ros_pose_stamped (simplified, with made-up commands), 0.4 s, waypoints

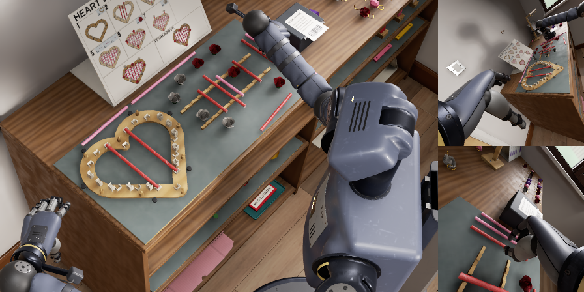R 264 -719 55, 0 0 -100, -55 -84 0, 6, tips 15 32 124, 16 62 125, 6 44 74, -10 41 66, -21 39 59. L 660 70 247, -3 -40 -91, -5 91 -40, 96, tips 15 12 123, 21 -106 124, 4 -106 125, -13 -107 122, -28 -104 102. Camera 296 711 1621, 3 -56 -83, -99 -14 5
right_pose: {position: {x: 0.2638, y: -0.7193, z: 0.0550}, orientation: {x: -0.958, y: 0.285, z: 0.001, w: 0.001}}
right_gripper: {position: 0.0062}
right_thumb: {thumb_x: 0.0149, thumb_y: 0.0318, thumb_z: 0.1243}
right_index: {index_x: 0.0156, index_y: 0.0623, index_z: 0.1251}
right_middle: {middle_x: 0.0062, middle_y: 0.0438, middle_z: 0.0741}
right_ring: {ring_x: -0.0095, ring_y: 0.0407, ring_z: 0.0658}
right_little: {little_x: -0.0212, little_y: 0.0391, little_z: 0.0593}
left_pose: {position: {x: 0.6604, y: 0.0703, z: 0.2473}, orientation: {x: 0.021, y: -0.978, z: 0.207, w: 0.017}}
left_gripper: {position: 0.0960}
left_thumb: {thumb_x: 0.0151, thumb_y: 0.0120, thumb_z: 0.1231}
left_index: {index_x: 0.0211, index_y: -0.1057, index_z: 0.1242}
left_middle: {middle_x: 0.0040, middle_y: -0.1062, middle_z: 0.1253}
left_ring: {ring_x: -0.0125, ring_y: -0.1069, ring_z: 0.1215}
left_little: {little_x: -0.0281, little_y: -0.1044, little_z: 0.1022}

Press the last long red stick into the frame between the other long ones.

right_pose: {position: {x: 0.2638, y: -0.7199, z: 0.0527}, orientation: {x: -0.958, y: 0.285, z: 0.001, w: 0.001}}
right_gripper: {position: 0.0064}
right_thumb: {thumb_x: 0.0149, thumb_y: 0.0322, thumb_z: 0.1244}
right_index: {index_x: 0.0157, index_y: 0.0621, index_z: 0.1252}
right_middle: {middle_x: 0.0061, middle_y: 0.0437, middle_z: 0.0737}
right_ring: {ring_x: -0.0095, ring_y: 0.0407, ring_z: 0.0659}
right_little: {little_x: -0.0207, little_y: 0.0390, little_z: 0.0586}
left_pose: {position: {x: 0.6604, y: 0.0702, z: 0.2472}, orientation: {x: 0.021, y: -0.978, z: 0.207, w: 0.017}}
